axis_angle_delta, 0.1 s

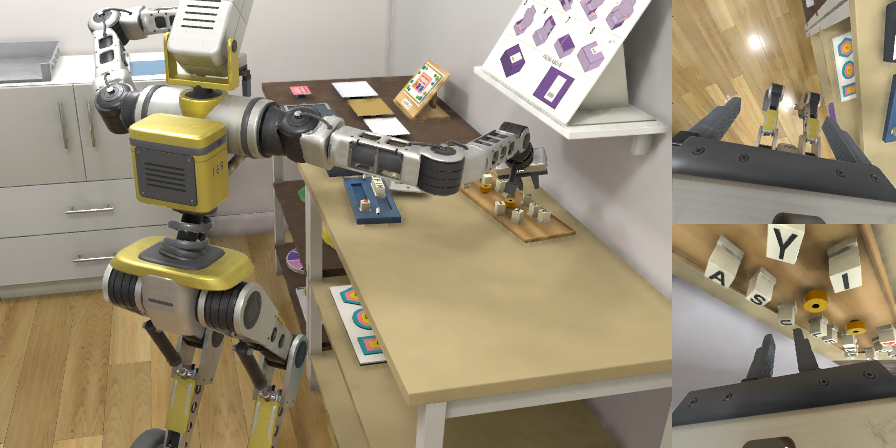R 430 -642 66, 64 -15 -75, -7 96 -25, 26. L 323 111 210, 0 0 -100, 0 -100 0, 110. Base. Camera -1329 -827 792, 84 32 -44, 36 -93 1

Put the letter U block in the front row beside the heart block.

right position: 0.1 0.0 -0.7; rotation: 0.40 0.91 0.07 3.6
base: 0.0 0.0 0.0
